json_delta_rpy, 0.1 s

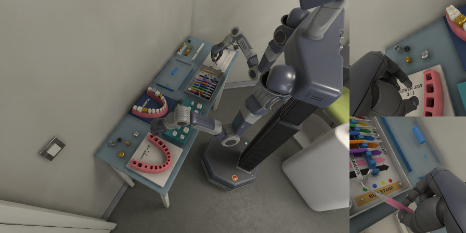R 435 -333 90, 1 0 -100, 82 57 1, 0, tips 15 36 124, 16 56 125, 7 44 64, -10 42 58, -22 41 52. L 475 415 174, 0 0 -100, -97 -26 0, 8, tips 15 -31 124, 15 -63 125, 6 -44 75, -10 -40 66, -21 -39 60. Base. Camera 201 781 1025, 25 -48 -84, -89 -46 0

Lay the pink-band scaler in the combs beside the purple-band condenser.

{"right": {"position": {"x": -1.0, "y": 8.8, "z": 2.1}, "rotation": {"roll": 0.3, "pitch": 0.2, "yaw": -7.9}}, "left": {"grip": 0.09}}
